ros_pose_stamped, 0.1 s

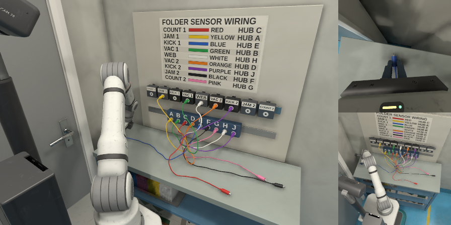R 478 437 20, -12 33 -94, 94 35 0, 13. Base. Camera -228 -434 671, 73 53 -43, 58 -82 -3
pose: {position: {x: 0.4783, y: 0.4373, z: 0.0205}, orientation: {x: -0.559, y: -0.810, z: -0.102, w: 0.145}}
gripper: {position: 0.0130}
base: {forward: 0.0000, left: 0.0000, turn_left: 0.000}

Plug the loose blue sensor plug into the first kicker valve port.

pose: {position: {x: 0.4777, y: 0.4444, z: 0.0432}, orientation: {x: -0.580, y: -0.795, z: -0.106, w: 0.142}}
gripper: {position: 0.0003}
base: {forward: -0.0001, left: 0.0000, turn_left: 0.000}
